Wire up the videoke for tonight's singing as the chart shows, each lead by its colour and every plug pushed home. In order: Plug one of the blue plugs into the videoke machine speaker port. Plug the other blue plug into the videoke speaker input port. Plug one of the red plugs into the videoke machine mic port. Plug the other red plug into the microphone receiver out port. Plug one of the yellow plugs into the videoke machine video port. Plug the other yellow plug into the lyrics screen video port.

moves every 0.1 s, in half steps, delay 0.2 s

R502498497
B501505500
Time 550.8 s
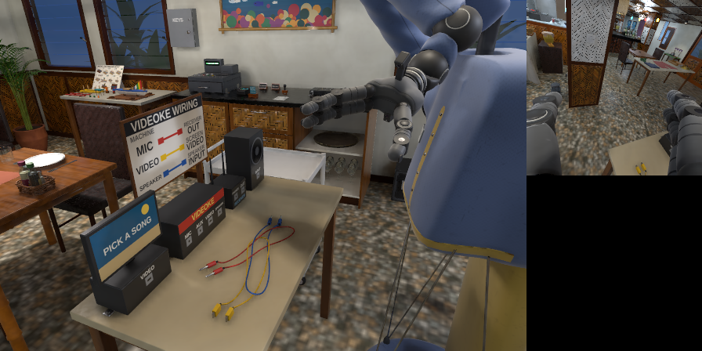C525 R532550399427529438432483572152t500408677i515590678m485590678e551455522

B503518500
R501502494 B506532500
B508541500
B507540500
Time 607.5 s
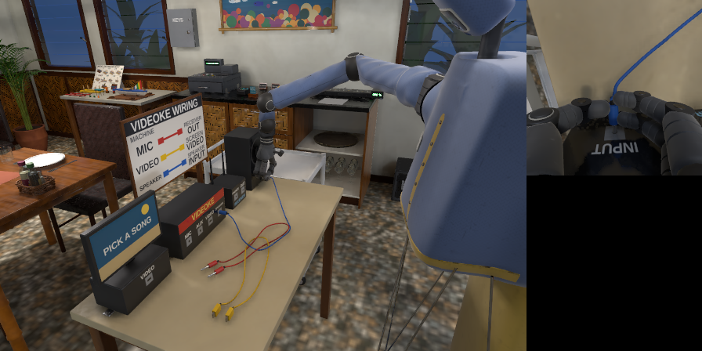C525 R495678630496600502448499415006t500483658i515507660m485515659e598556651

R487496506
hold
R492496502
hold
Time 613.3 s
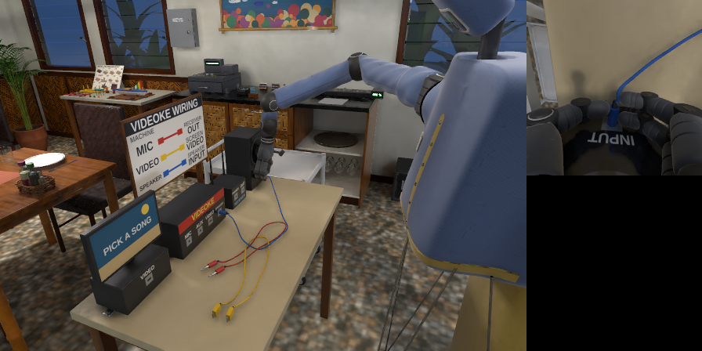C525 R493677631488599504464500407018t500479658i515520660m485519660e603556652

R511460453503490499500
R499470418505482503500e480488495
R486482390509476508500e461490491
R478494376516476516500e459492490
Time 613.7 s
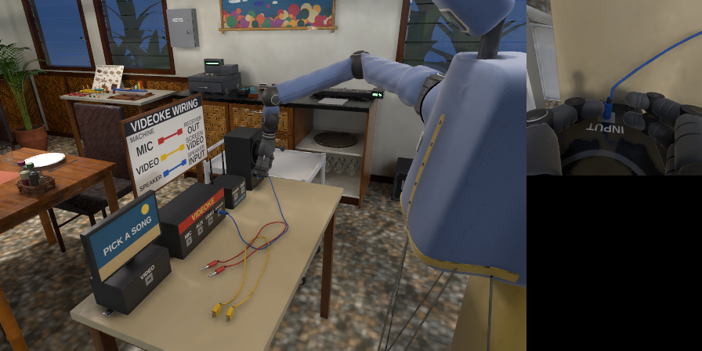C525 R495670625488599505468501405026t500475658i515523660m485523660e603553652

R475500376522480527500e458504489
R476500379523482532500e459512490
R475500381519480534500e450512487
R473504380516480532500e443520483
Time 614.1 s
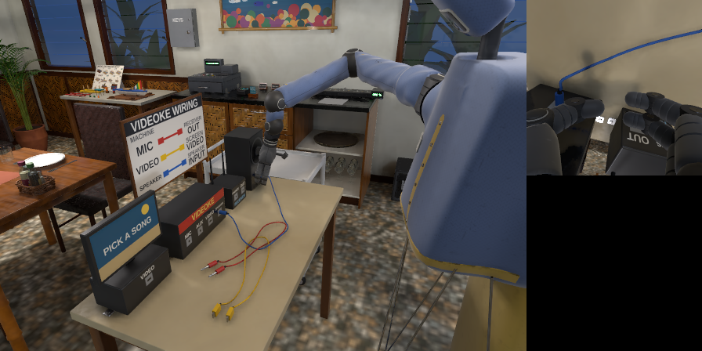C525 R489669600472595515484511402026t500475658i515523660m485523660e592552649

R471502379514482531500e435524476
R472502377509482528500e427524474
R471502379505480524500e430524473
R471500379503480515500e425522465
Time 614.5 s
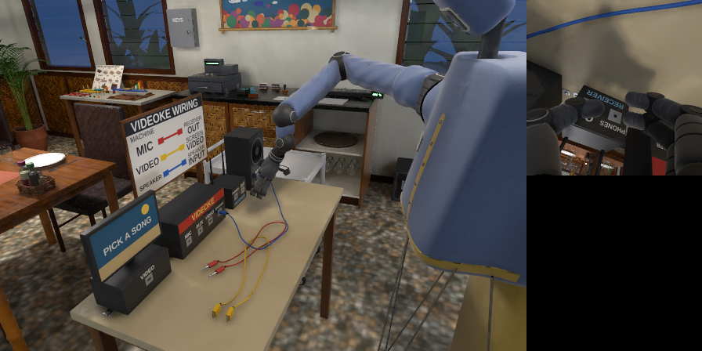C525 R482670571447582520495520402026t500475658i515523660m485523660e575555643

R471498379499480509500e421516461
R468498377496480502500e422512455
R469500380495480497500e422506452
R467492379494480490500e418492443
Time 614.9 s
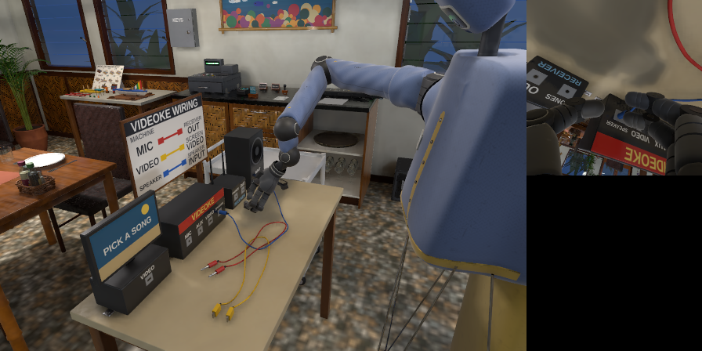C525 R475670545439578512508521402026t500475658i515523660m485523660e556558633

R469494380496480484500e412486432
R469492380496482475500e411482422
R468490381496482467500e412478413
R466490383499480462500e414476406
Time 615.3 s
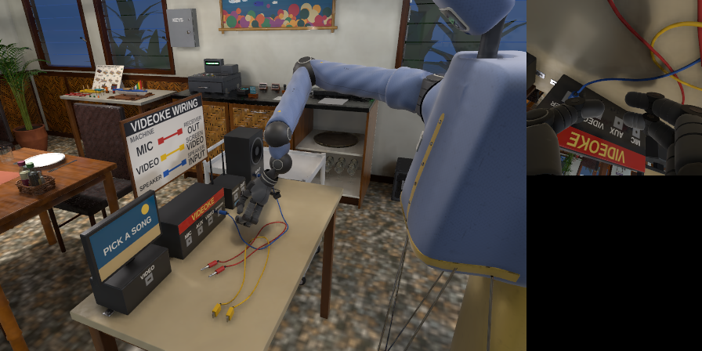C525 R468670519448585501523516404026t500475658i515523660m485523660e535554616

R465492385501480459500e414478394
R465490385502480457500e416482386
R469494387505480456500e417492373
R470496385504478465500e425496370
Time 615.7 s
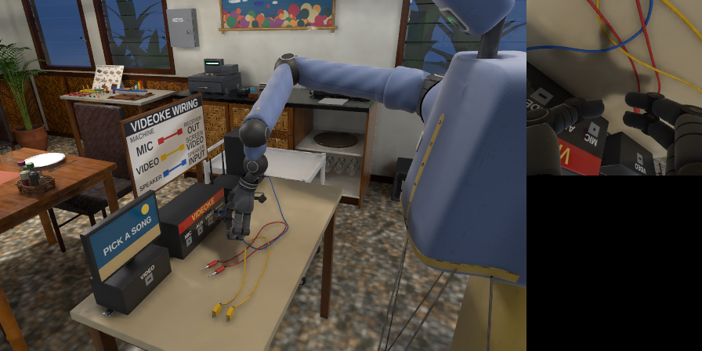C525 R461669494475597496540507409026t500475658i515523660m485523660e516549593

R470502385503476474500
R477516408504480486500
R488530437502484497500
R495524469
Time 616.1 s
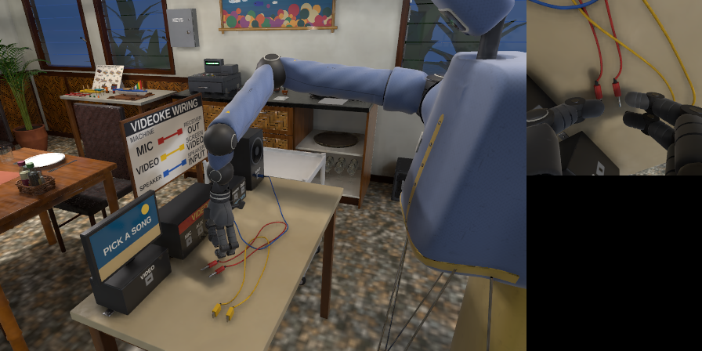C525 R455670472496600497555500417026t500475658i515523660m485523660e502549567

hold
hold
hold
R511500509495494493500t500497500i500503500m500503500
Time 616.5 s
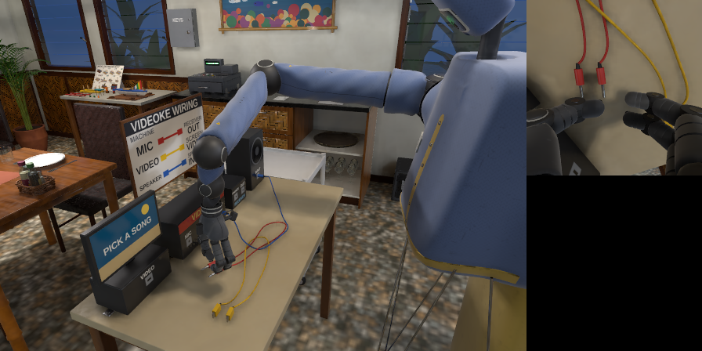C525 R455674468496600497558500419026t500475658i515523660m485523660e500551563

R523504520491486488500t500489501i500511500m500511500
R527508525489484484500t500486507i500519513m500519513
R528512523489486484500t500483516i500515515m500515515
R520520517489486484500t500487514
